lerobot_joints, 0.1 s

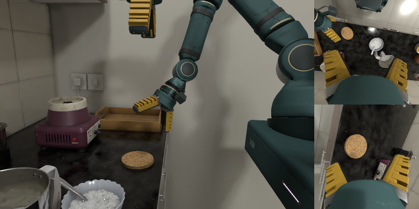R joints 20 27 7 138 -27 -17 64, 473 -180 125, 52 35 -78, 65 44 62, 87. L joints -34 22 -2 100 -17 70 40, 465 1 369, 0 0 -100, 0 100 0, 87. Torso joints 227. Camera 396 463 343, 8 -97 -24, -100 -9 2
{"right_j1.pos": 20.4, "right_j2.pos": 27.4, "right_j3.pos": 7.3, "right_j4.pos": 138.3, "right_j5.pos": -27.1, "right_j6.pos": -16.8, "right_j7.pos": 63.5, "right_grip.pos": 100, "left_j1.pos": -33.5, "left_j2.pos": 22.5, "left_j3.pos": -1.7, "left_j4.pos": 99.5, "left_j5.pos": -17.4, "left_j6.pos": 69.8, "left_j7.pos": 39.6, "left_grip.pos": 100, "t1.pos": 226.7}

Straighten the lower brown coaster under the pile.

{"right_j1.pos": 16.1, "right_j2.pos": 22.2, "right_j3.pos": 6.6, "right_j4.pos": 136.7, "right_j5.pos": -23.6, "right_j6.pos": -5.6, "right_j7.pos": 64.7, "right_grip.pos": 100, "left_j1.pos": -33.5, "left_j2.pos": 22.6, "left_j3.pos": -1.7, "left_j4.pos": 99.4, "left_j5.pos": -17.4, "left_j6.pos": 69.8, "left_j7.pos": 39.6, "left_grip.pos": 100, "t1.pos": 226.6}
